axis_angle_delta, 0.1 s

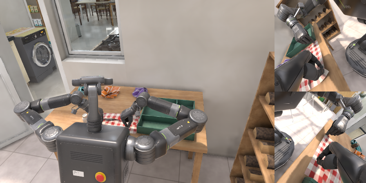R 387 -61 803, 0 0 -100, -5 100 0, 0, tips 13 43 124, 18 51 126, 6 45 64, -10 43 57, -22 41 52. L 375 128 802, 0 0 -100, -7 100 0, 0, tips 16 -39 123, 17 -53 124, 7 -45 63, -10 -43 56, -22 -42 51. Base. Camera -451 -347 1605, 82 21 -53, 20 -98 -6

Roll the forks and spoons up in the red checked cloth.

right position: 0.2 -0.1 0.5; rotation: -0.53 0.80 0.29 0.1; thumb: 0.1 0.4 -0.2; index: 0.0 -0.4 -0.2; middle: 0.0 0.1 -0.1; ring: 0.0 0.1 -0.1; little: 0.0 0.1 -0.1
left position: 0.2 0.0 0.5; rotation: 0.32 0.91 -0.25 0.1; thumb: 0.3 -2.7 -1.3; index: 0.5 2.3 -1.2; middle: 0.0 0.0 0.0; ring: 0.0 0.1 0.1; little: 0.0 0.0 0.0
base: 0.0 0.0 0.0
